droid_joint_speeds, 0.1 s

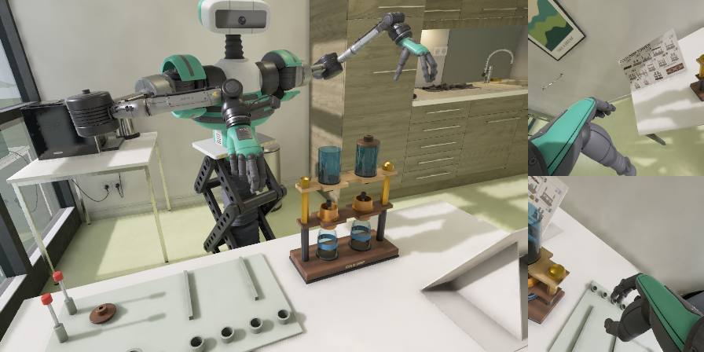R joints 79 70 -76 135 51 -91 84, 421 -230 1028, -1 0 -100, 93 -37 -1, 36, tips 15 21 124, 24 72 125, 6 72 125, -10 40 66, -21 39 60. L joints 88 98 -56 103 94 -81 6, 410 489 1205, 0 0 -100, -100 1 0, 96, tips 15 12 123, 21 -106 124, 4 -106 125, -13 -107 122, -28 -104 102. Torso joints 306. Base. Camera 952 -597 1309, -74 55 -38, 62 79 -5

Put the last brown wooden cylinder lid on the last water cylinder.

[-0.34, 0.74, -0.12, 0.15, -0.24, 0.50, 0.01, 0.63, 0.000, 0.000, 0.000, 0.000, 0.000, 0.000, 0.000, 0.000, 0.000, 0.000, 0.000, 0.000, 0.000, 0.000, 0.000, 0.00, 0.00, 0.00, -0.01, 0.00, 0.00, 0.00, 0.00, 0.000, 0.000, 0.000, 0.000, 0.000, 0.000, 0.000, 0.000, 0.000, 0.000, 0.000, 0.000, 0.000, 0.000, 0.000, 0.000, 0.000, 0.000, 0.00]
